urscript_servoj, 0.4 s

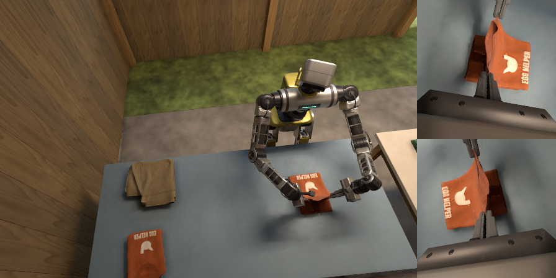R joints 50 15 -26 75 -116 101 -57, 528 -87 116, -3 55 -84, 100 0 -4, 3. L joints 50 14 -27 74 -116 100 -56, 528 77 116, -3 -54 -84, -100 0 4, 3. Torso joints 406. Base. Camera 896 -535 1426, -52 -1 -85, 8 99 -6
servoj([0.8652, 0.2647, -0.4577, 1.3006, -2.0174, 1.7651, -0.9993]) # right
rq_move(249) # right
servoj([0.8701, 0.2483, -0.4725, 1.3002, -2.0250, 1.7537, -0.9822]) # left
rq_move(248) # left
set_torso([0.406])
set_base([0.000, 0.000, 0.0000])

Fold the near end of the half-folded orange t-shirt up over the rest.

servoj([0.8988, 0.2261, -0.4922, 1.1147, -2.0317, 1.7026, -1.0921]) # right
rq_move(255) # right
servoj([0.8997, 0.2244, -0.5036, 1.1212, -2.0262, 1.6946, -1.0784]) # left
rq_move(255) # left
